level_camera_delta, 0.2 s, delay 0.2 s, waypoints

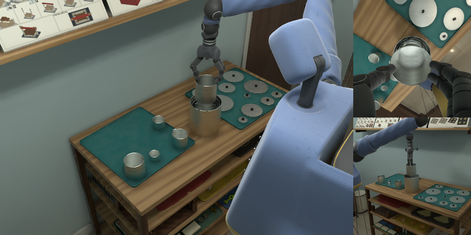R 141 921 1456, 0 100 0, 97 0 -24, 75, tips 0 -49 176, 15 49 178, -15 48 178. Base. Camera 2081, 0 63 78, 100 1 0

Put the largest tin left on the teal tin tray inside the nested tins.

R500520499500500500485t500534492i500473495m500473495 B500499500
